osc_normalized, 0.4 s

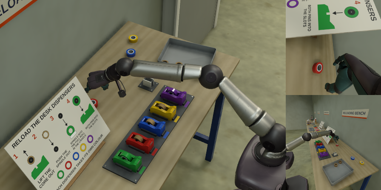R 844 115 98, 36 -32 -88, 71 70 3, 43, tips 15 7 124, 15 86 125, 7 43 74, -10 40 66, -22 39 59. Base. Camera -3 1179 1440, 35 -61 -72, -87 -50 0

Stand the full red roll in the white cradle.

[0.046, 0.040, -0.243, -0.094, -0.050, 0.052, 0.10, 0.000, 0.000, 0.000, 0.000, 0.000, 0.000, 0.000, 0.000, 0.000, 0.000, 0.000, 0.000, 0.000, 0.000, 0.000, 0.000, 0.000, 0.000]
